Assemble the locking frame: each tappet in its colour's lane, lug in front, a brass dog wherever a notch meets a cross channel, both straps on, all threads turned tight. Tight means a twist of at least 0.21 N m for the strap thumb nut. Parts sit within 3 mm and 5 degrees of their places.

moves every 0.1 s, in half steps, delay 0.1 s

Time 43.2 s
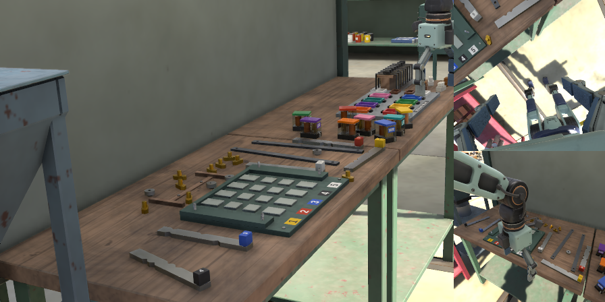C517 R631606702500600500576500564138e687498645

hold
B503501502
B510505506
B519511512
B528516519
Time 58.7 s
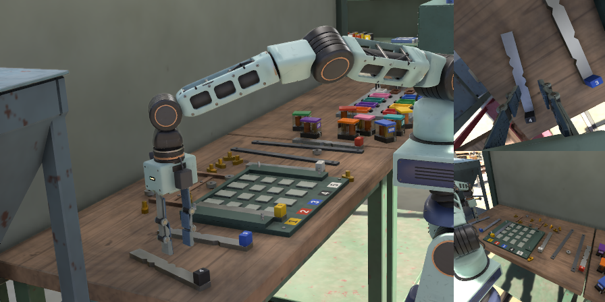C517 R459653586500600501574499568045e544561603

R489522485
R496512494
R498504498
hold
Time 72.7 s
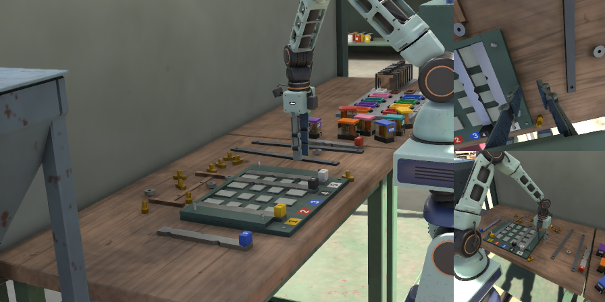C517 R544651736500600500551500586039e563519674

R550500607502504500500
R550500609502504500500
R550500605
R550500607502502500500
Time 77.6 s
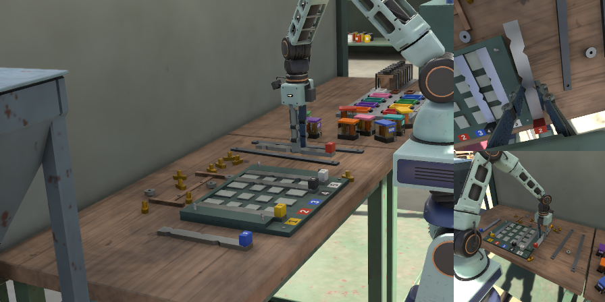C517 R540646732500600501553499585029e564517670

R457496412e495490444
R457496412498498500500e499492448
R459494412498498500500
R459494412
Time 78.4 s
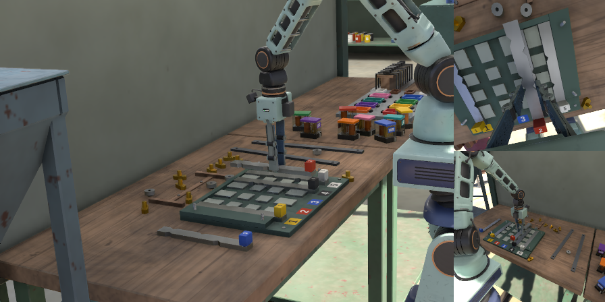C517 R519646691500600501551499586029e563514645

R457498412498498500500e497508450
R461502416e493512450
R466516428500498500500e488516465
R473528447500498502500
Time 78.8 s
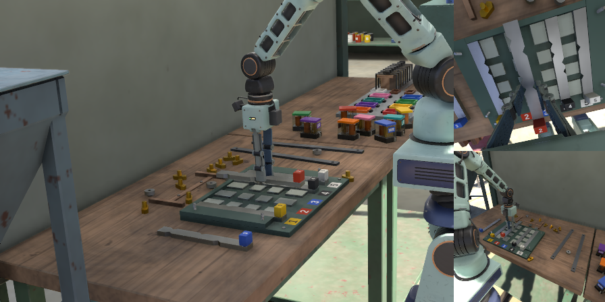C517 R511647674501600500550499586029e562516636

R486532471
R493524488
R498512498
hold
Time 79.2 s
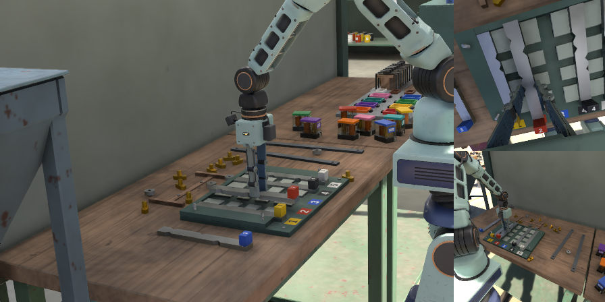C517 R507654666500600501550499587029e558520633

hold
R502494502
hold
hold
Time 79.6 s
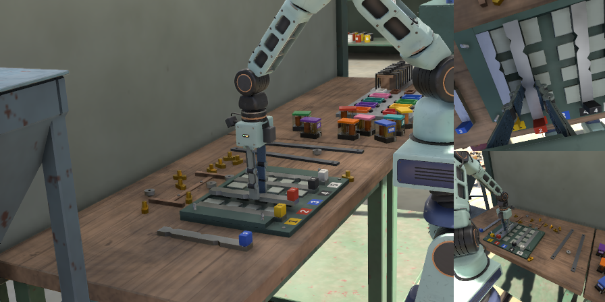C517 R507654666500600500550500587029e558520633

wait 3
R502500502
R502506502
R500508500
R500508500
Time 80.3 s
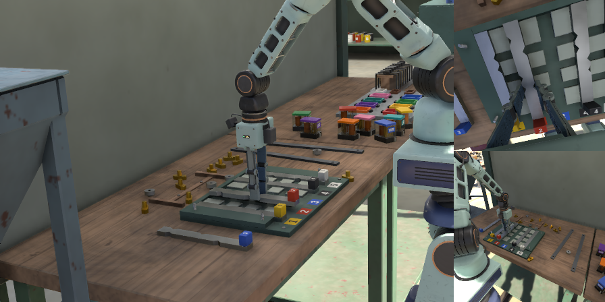C517 R507655667500600501549500587029e557521634

R500508500
R500506500
R496502502
R494502502502500500510
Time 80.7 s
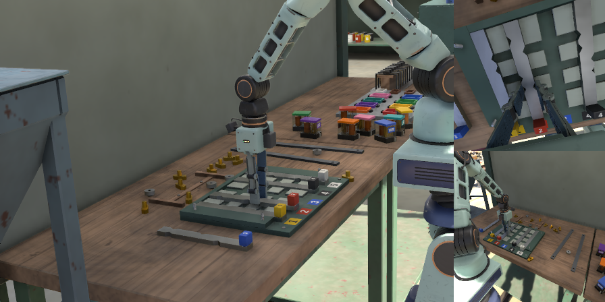C517 R507658667500600500550500587029e555522634

R496500502502500500509
R500500500500500500500
hold
hold
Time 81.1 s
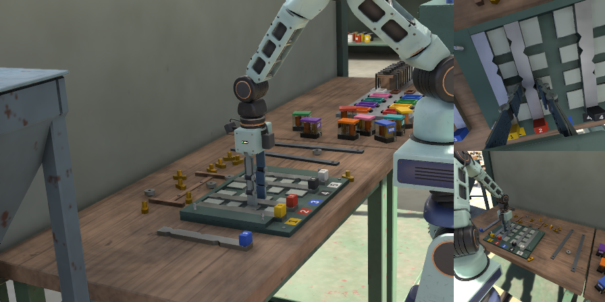C517 R506658667500600501550499587039e555523634

hold
R502500500
hold
R500492498
R498476494
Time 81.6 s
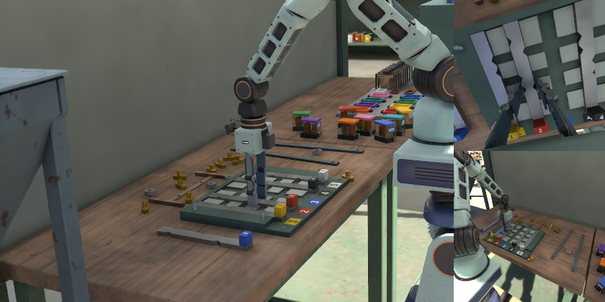C517 R506658667500600501550499587039e555523634

R485470477
R467474450
R452484427500500500506
R443492413e493524448
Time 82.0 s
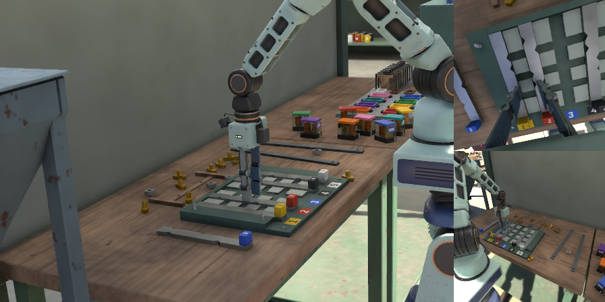C517 R501653659500600501550499587039e557521631

R440498407500502500500
R440500403
R441500409
R443502413
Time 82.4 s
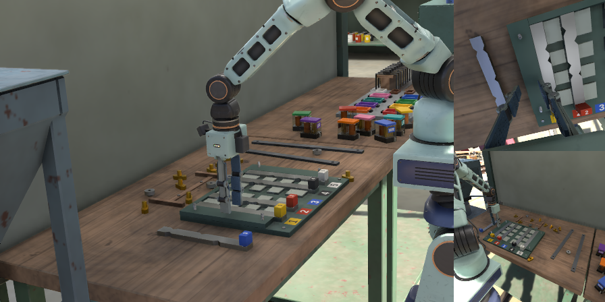C517 R488652639500600501550499586045e555528620

R449506421
R458510436
R471514458
R483518475
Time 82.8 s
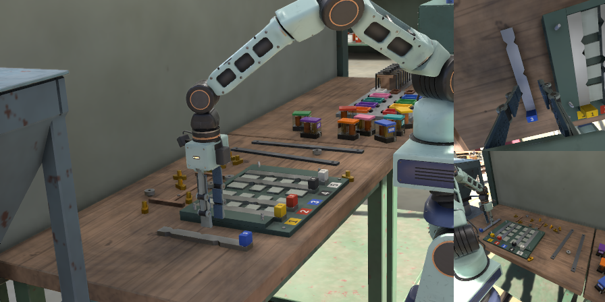C517 R477654623500600501550499586045e552536613

R491516488e493516490
hold
hold
hold
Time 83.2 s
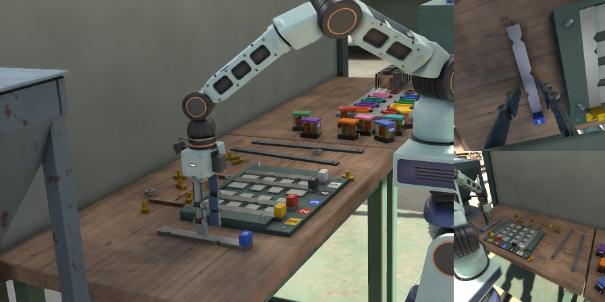C517 R476656621500600501550499586045e550540611

R500500500500502500500
hold
hold
R500514500
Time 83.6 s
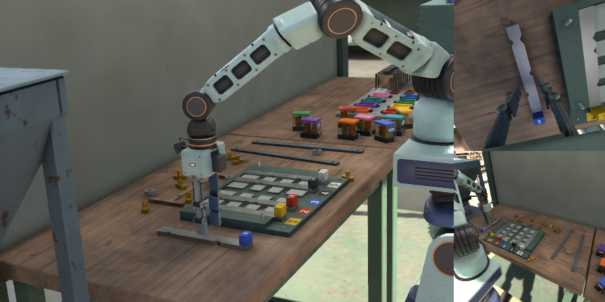C517 R476656621500600501551499586045e550540611

R498528500500500500493
R498530500
R500522500
R500510500
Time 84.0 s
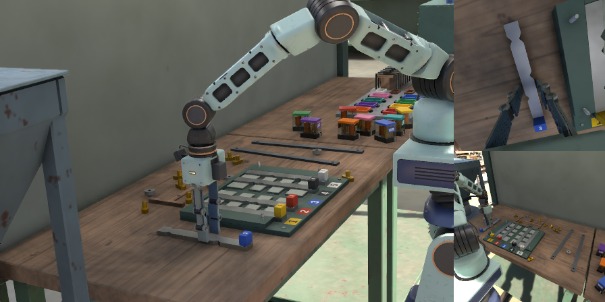C517 R475661621500600501551499586038e548542611

R500504500
hold
R502500500500500500462
hold
hold
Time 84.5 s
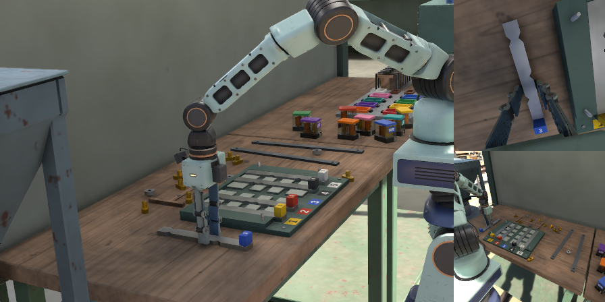C517 R476662621500600501551499586038e548543611

hold
hold
hold
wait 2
R500482500
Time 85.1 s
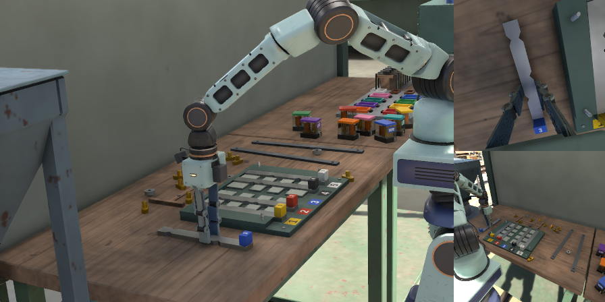C517 R476662621500600501551499586029e548543611

R500460502
R505432512
R515416525
R531432548
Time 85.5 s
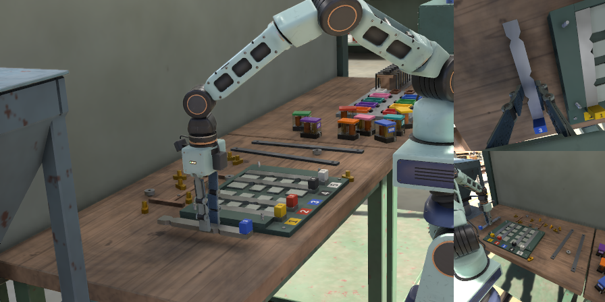C517 R477653623500600501551499586029e551538612

R544460566e525452525
R551482579e520460527
R551490581500498500500e516466533
R555496579
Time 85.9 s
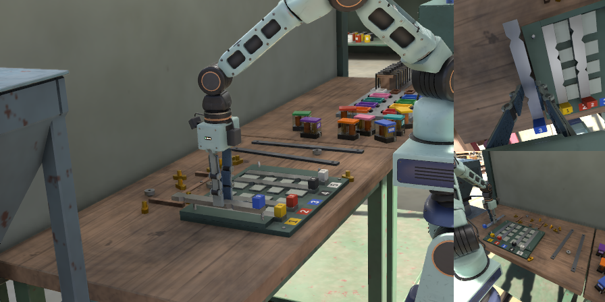C517 R486646637499600501551500586029e557527617

R553494579
R553494579
R553496579
R553496581
